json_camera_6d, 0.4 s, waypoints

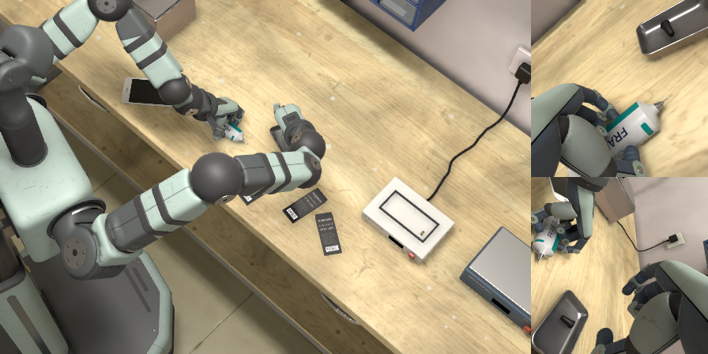R 48 -105 1945, 8 20 98, -40 -89 22, 29, tips 13 11 91, 13 68 91, 5 37 62, -8 34 56. L -84 -107 2070, 7 65 76, -63 62 -47, 19, tips 13 -17 92, 15 -59 92, 5 -38 53, -8 -36 46. Camera 1794, 3 -46 -89
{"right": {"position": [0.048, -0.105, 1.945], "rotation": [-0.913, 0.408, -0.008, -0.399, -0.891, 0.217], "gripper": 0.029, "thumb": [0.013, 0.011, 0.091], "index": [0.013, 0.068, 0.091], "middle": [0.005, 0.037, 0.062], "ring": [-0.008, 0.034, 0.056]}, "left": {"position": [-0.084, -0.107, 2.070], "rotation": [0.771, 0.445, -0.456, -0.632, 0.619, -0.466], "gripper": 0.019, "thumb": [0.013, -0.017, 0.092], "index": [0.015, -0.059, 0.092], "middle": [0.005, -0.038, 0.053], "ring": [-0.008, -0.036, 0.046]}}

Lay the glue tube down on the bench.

{"right": {"position": [0.048, -0.106, 1.945], "rotation": [-0.910, 0.414, -0.012, -0.407, -0.888, 0.215], "gripper": 0.029, "thumb": [0.012, 0.011, 0.091], "index": [0.012, 0.068, 0.091], "middle": [0.005, 0.037, 0.062], "ring": [-0.008, 0.034, 0.056]}, "left": {"position": [-0.084, -0.108, 2.070], "rotation": [0.771, 0.444, -0.456, -0.632, 0.619, -0.467], "gripper": 0.022, "thumb": [0.013, -0.014, 0.092], "index": [0.015, -0.060, 0.092], "middle": [0.005, -0.038, 0.053], "ring": [-0.008, -0.036, 0.047]}}
